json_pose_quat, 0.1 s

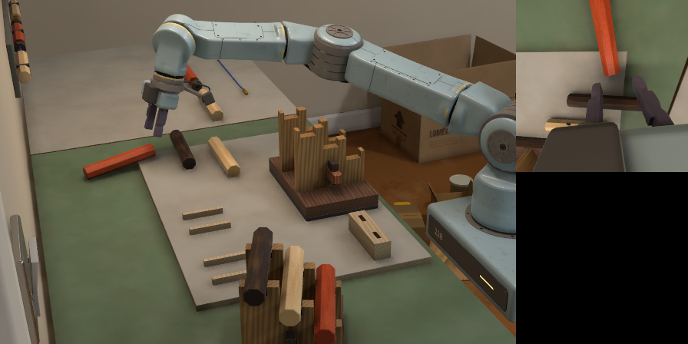R 678 -362 78, 31 8 -95, 20 -98 -2, 40. Camera 906 1202 751, -24 -86 -45, -96 29 -4
{"arm": {"position": [0.678, -0.362, 0.078], "rotation": [0.025, -0.982, -0.096, -0.162], "gripper": 0.040}}

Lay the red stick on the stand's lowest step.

{"arm": {"rotation": [0.024, -0.981, -0.096, -0.164]}}
